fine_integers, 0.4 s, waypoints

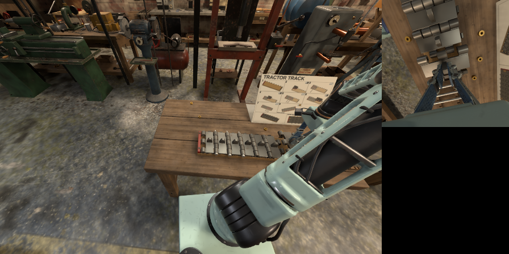R 316 -419 107, 0 1 -100, 99 -16 0, 13. Base. Camera -3 128 641, 64 -5 -77, -8 -100 0
31557,-41948,10673,-23895,-20302,-98,1339,0,0,0

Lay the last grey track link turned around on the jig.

31494,-41895,10621,-23884,-20329,-79,0,-4,-20,0
